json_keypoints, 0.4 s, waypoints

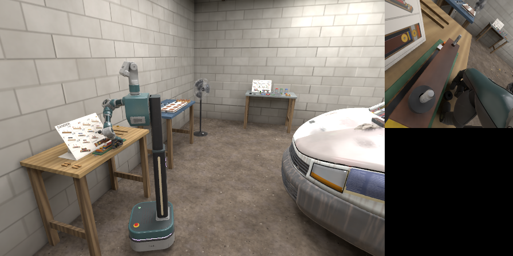R 279 -173 -4, 4 -2 -100, -43 -90 0, 18, tips 17 24 107, 17 70 108, 6 44 74, -10 40 66, -22 39 60. Base. Camera -189 1565 768, -11 -94 -33, -99 12 0
{"arm": {"points": [274.3, -170.1, 115.9, 286.7, -155.6, -4.1, 270.6, -189.6, -4.0], "thumb": [16.6, 24.0, 106.5], "index": [17.0, 69.7, 107.6], "middle": [6.3, 43.6, 74.1], "ring": [-9.8, 40.3, 66.2], "little": [-21.7, 38.7, 59.6]}, "base": [0.0, 0.0, 0.000]}

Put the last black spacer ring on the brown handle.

{"arm": {"points": [274.2, -170.2, 113.9, 285.7, -157.7, -6.1, 271.7, -187.5, -6.0], "thumb": [17.6, 29.0, 106.3], "index": [17.1, 65.7, 108.2], "middle": [6.3, 43.8, 73.8], "ring": [-9.9, 40.0, 65.9], "little": [-21.5, 38.7, 59.7]}, "base": [-0.3, -0.3, 0.000]}
